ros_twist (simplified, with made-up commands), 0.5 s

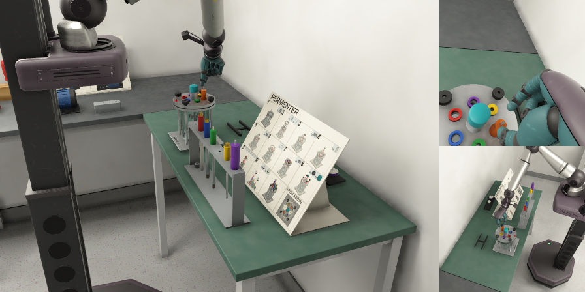R 455 314 250, -22 13 -97, 49 87 1, 13, tips 15 27 124, 16 67 126, 6 43 74, -10 41 66, -21 40 59. Base. Camera 75 -1169 711, 26 86 -43, 96 -28 0

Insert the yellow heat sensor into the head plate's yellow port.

twist: {linear: {x: -0.010, y: -0.070, z: 0.039}, angular: {x: -0.01, y: -0.02, z: 0.00}}
gripper: {position: 0.017}
thumb: {thumb_x: 0.000, thumb_y: -0.005, thumb_z: 0.000}
index: {index_x: 0.000, index_y: 0.004, index_z: 0.000}
middle: {middle_x: 0.000, middle_y: 0.000, middle_z: 0.000}
ring: {ring_x: 0.000, ring_y: 0.000, ring_z: 0.000}
little: {little_x: 0.000, little_y: 0.000, little_z: 0.000}
cmd_vel: {linear: {x: 0.000, y: 0.000}, angular: {z: 0.000}}
